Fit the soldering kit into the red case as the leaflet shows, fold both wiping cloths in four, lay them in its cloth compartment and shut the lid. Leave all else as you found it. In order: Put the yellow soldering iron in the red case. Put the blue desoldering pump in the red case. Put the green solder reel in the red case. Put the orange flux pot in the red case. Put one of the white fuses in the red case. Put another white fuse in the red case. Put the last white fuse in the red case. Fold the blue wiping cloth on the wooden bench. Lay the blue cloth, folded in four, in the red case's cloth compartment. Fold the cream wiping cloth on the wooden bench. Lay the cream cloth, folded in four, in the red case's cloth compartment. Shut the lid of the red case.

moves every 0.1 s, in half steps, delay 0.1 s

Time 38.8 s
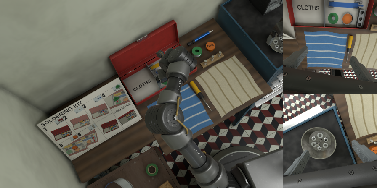C570 R617805415500600500405500468110e660730369 L491805368500600500595500532110e484728305

hold
B505500496
B518500488
B534499477
L500506513 B544499469
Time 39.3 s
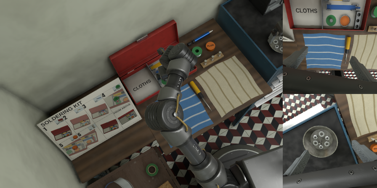C570 R620804420500600501404500471110e662730374 L493804377500600501596500529110e484728317

R502510514 B545499469
B540499473
B526499482
R498490487 L499492483 B511500494
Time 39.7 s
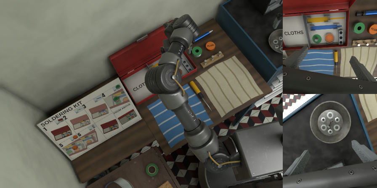C570 R629807438500600499402500479110e667730385 L498806406500600499598500521110e485729342

B501500509
R499492483 L499492483 B499500523
L497496493 B500500536
R495506508 B502500546
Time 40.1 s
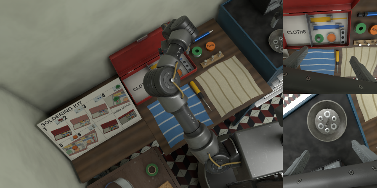C570 R619804436500600501404500473110e660730389 L491803396500600501596500527110e481728335

R494508513 B503500556
L497502500 B503500565
B503500570
B503500574
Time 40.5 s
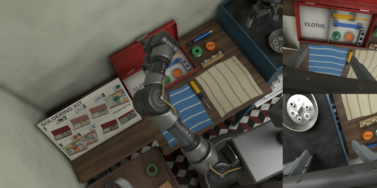C570 R588806441500600500410500456110e637730401 L470805377500600500590500544110e471729314

R500498497 B503500576
B503500573
B503500569
B503500564
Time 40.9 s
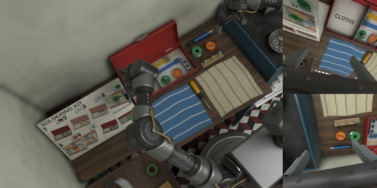C570 R556806437500600500421500439110e615730407 L452805351500600500579500561110e467728293

B502500554
B502500545
R504500503 B501500533
L502500504 B501500520
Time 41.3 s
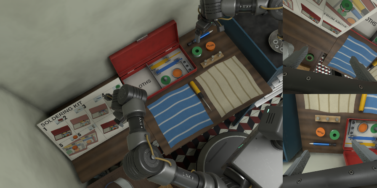C570 R530805428500600500432500426110e590730409 L442805326500600500568500574110e467728268

R505500502 L502500505
R505500502
hold
hold
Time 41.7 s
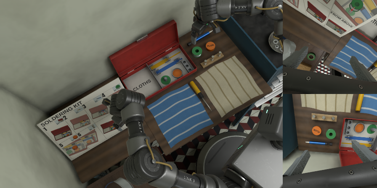C570 R529805428500600500433500425110e589730409 L442805325500600500567500575110e467729267

hold
hold
E490497
E467491
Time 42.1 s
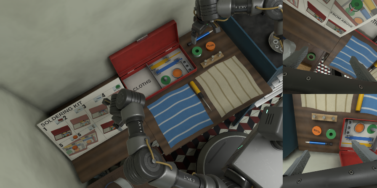C570 R528805428500600500433500426110e589730409 L442805325500600500567500575110e467729267

E442485
E429482
E439484
hold
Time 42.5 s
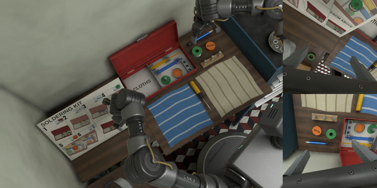C570 R528805428500600500433500426110e589730409 L442805325500600500567500575110e467729267

hold
hold
hold
hold
hold
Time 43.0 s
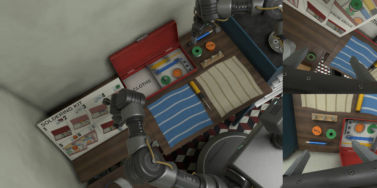C570 R528805428500600500433500426110e589730409 L442805325500600500567500575110e467729267

hold
R500502494500492500495
R499508487500482500483
R499514474499466499500
R496520463500450497473
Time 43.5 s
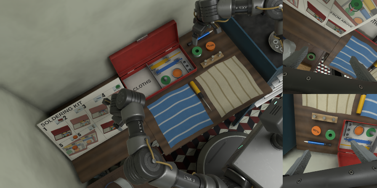C570 R528807426500600500441500420098e589730409 L442805325500600500567500575110e467729267

R495522456500438497500
R494524452500430497483
R496526450499428499500e491492487
R496528450499426499483e488492487
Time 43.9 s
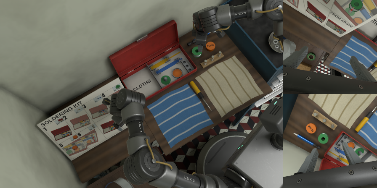C570 R527813415502600501491501400062e587729408 L442805325500600500567500575110e467729267

R497526452499428496500e485506498
R494526452499428496482
R493528450499426499500
R494528449499426499496
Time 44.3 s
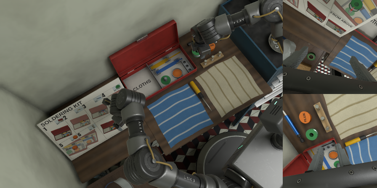C570 R526819405504600502545500411030e584730406 L442805325500600500567500575110e467729267

R496528447497428497500
R495528446496428496500
R493528447496426496500e472496474
R494528449496426496500
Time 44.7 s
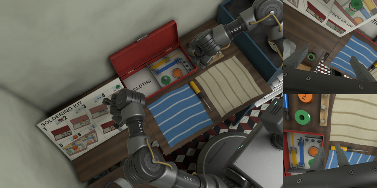C570 R525825393506600503585496447029e578730402 L442805325500600500567500575110e467729267

R497526452496428496500
R497526452496430496500
R496528453496430496500
R495530456496434496500
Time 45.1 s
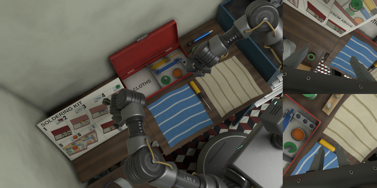C570 R524830384508600503599493491029e574730399 L442805325500600500567500575110e467729267

R495534459496438496500e468506473
R495538461497442497500e468508473
R498546464497450497500e464518478
R497552470497460497500
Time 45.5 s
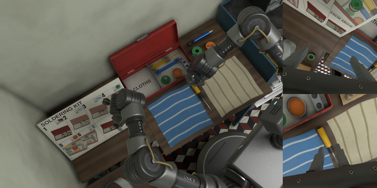C570 R523838375509599505593490536029e566732393 L442805325500600500567500575110e467729267

R498546483499476499500
R499534493500490500500
R501516499
hold
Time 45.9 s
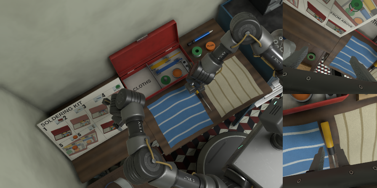C570 R523847372509599506586489550029e560738391 L442805325500600500567500575110e467729267

hold
R500500500
R500502500
R499510501
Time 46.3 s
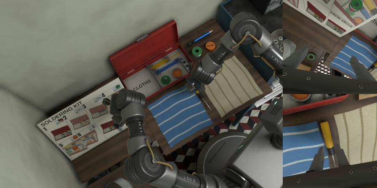C570 R523847372509599506586489550029e560737391 L442805325500600500567500575110e467729267

R500520503
R501530504e491530516
R501534504e490540525
R503532503
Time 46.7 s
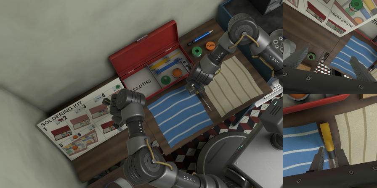C570 R523851373509599506586489550029e559741393 L442805325500600500567500575110e467729267

R501524501
R500512500
hold
R501500499
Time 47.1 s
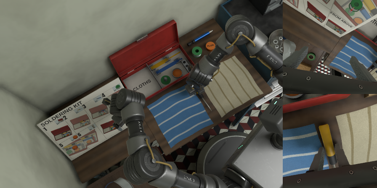C570 R523856373509599506586489550029e557746395 L442805325500600500567500575110e467728267

R501500499500500500486
R500500500
hold
hold
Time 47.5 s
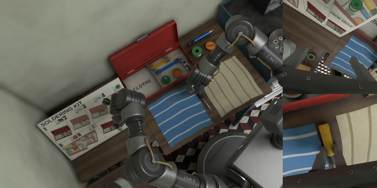C570 R523856373509599506586489550021e557746395 L442805325500600500567500575110e467728267

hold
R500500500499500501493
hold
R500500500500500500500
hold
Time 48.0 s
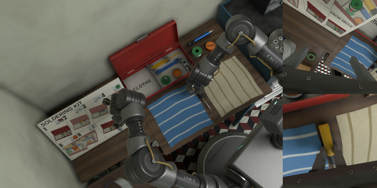C570 R523856373509599505586490550021e557746395 L442805325500600500567500575110e467728267

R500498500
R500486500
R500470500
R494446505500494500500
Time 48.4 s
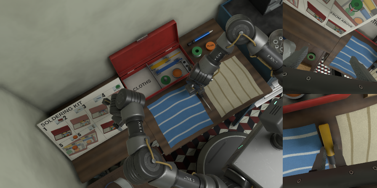C570 R523853373509599505586489550021e558744395 L442805325500600500567500575110e467728267

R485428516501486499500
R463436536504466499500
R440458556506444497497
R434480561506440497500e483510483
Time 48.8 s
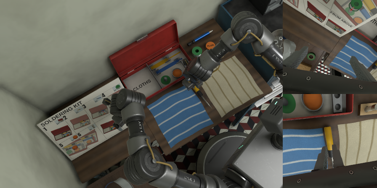C570 R517841378508599509575488565014e561737392 L442804325500600500567500575110e467728267

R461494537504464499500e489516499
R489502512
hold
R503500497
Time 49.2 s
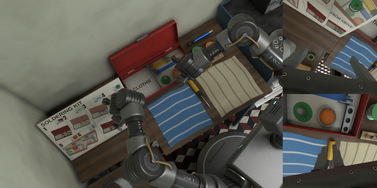C570 R510840385507599513559486579015e559739390 L442805325500600500567500575110e467729267

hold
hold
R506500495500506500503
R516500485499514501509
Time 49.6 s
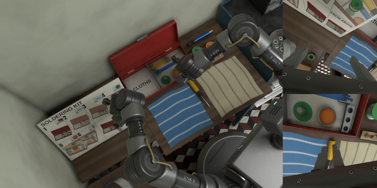C570 R510840385507599513560486579015e559739390 L442805325500600500567500575110e467729267

R530502471496526501500
R540506461496536501505
R542518460496540501500
R537528464496536501500
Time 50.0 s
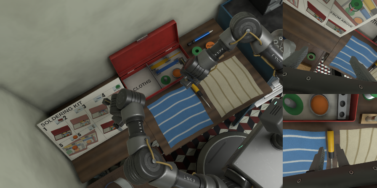C570 R518841377508599508577488562029e561740395 L442805325500600500567500575110e467729267

R524530476496522501500
R509524489497508500500
hold
R500504500
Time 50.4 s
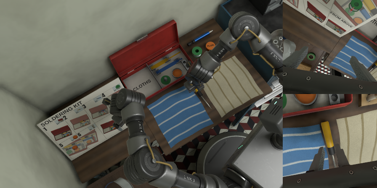C570 R521847374509599506583490554029e561744398 L442805325500600500567500575110e467729267

hold
hold
R500508503
R501520504500502500500
R501530504
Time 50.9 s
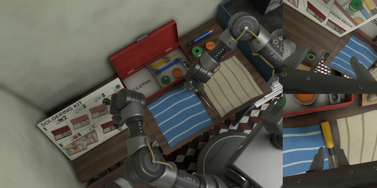C570 R521848374509599506583490554029e560745398 L442805325500600500567500575110e467729267

R501536504
R501532504e490516501
R503524503
hold
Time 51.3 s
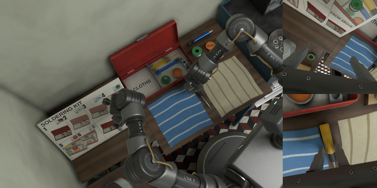C570 R521855375509599505584490554029e558749399 L442805325500600500567500575110e467728267

R501504499
hold
R500500500500500500486
hold
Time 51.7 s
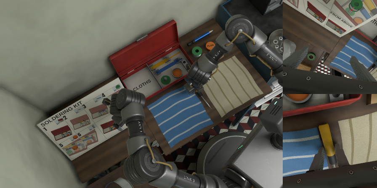C570 R521856375509599505584490554029e558750399 L442805325500600500567500575110e467728267

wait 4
R500500500500500500492
hold
hold
R500488500
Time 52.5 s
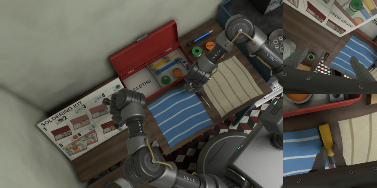C570 R521856375509599505584490554021e558750399 L442805325500600500567500575110e467728267

R499472501
R492448509501492499500
R479432519503480500500
R460438536504462499500
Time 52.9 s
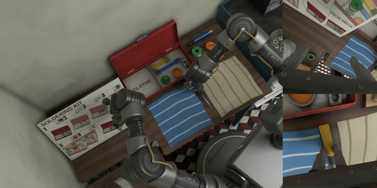C570 R520848377509599506581489557021e561743397 L442805325500600500567500575110e467728267

R443456553506446497500
R428474564507434499500
R424490568508430500500e476518482
R424496568510428499500e473540497
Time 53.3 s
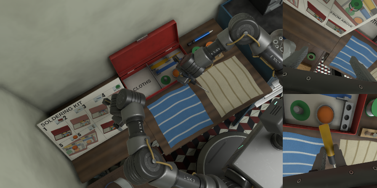C570 R509840386507599512557486581021e558740391 L442805325500600500567500575110e467728267

R427500568510426499500e473546503
R427500568510426499500e474546501
R425502567510426499500e473546497
R426508564507430499500e472548493
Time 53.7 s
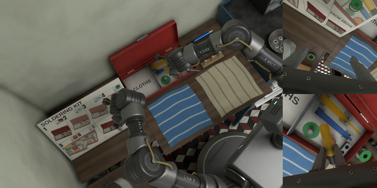C570 R493839401499598520507480598021e553749391 L442805325500600500567500575110e467729267

R429514561507434499500e471556491
R439530552507444499500e471566491
R454544541506458500500e475570496
R473542521504476502500e484554501
